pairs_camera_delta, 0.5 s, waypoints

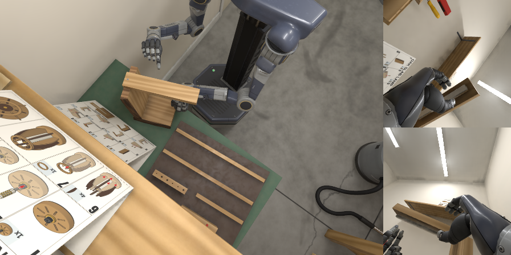R -140 -270 1015, 12 96 -24, 0 -24 -97, 54, tips 15 12 124, 21 82 126, 4 81 126, -13 82 122, -28 84 109. L -34 -125 1040, 0 -21 -98, 25 -95 20, 31, tips 15 -24 125, 24 -70 126, 6 -70 125, -10 -41 65, -21 -39 58. Base. Camera 2103, 0 -24 -97

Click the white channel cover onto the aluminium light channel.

R: position x=+1 y=+1 z=-1 grip=-1 thumb thumb_x=+0 thumb_y=+0 thumb_z=+0 index index_x=+0 index_y=+0 index_z=+0 middle middle_x=+0 middle_y=+0 middle_z=+0 ring ring_x=+0 ring_y=+0 ring_z=+0 little little_x=+0 little_y=+0 little_z=+0 | L: position x=+99 y=+10 z=-1 rotation rx=-0.4 ry=-0.4 rz=+0.2 grip=+1 thumb thumb_x=+0 thumb_y=+0 thumb_z=+0 index index_x=+0 index_y=+0 index_z=+0 middle middle_x=+0 middle_y=+0 middle_z=+0 ring ring_x=+0 ring_y=+0 ring_z=+1 little little_x=+0 little_y=+0 little_z=+1 | base forward=+0 left=+0 turn_left=+0.0
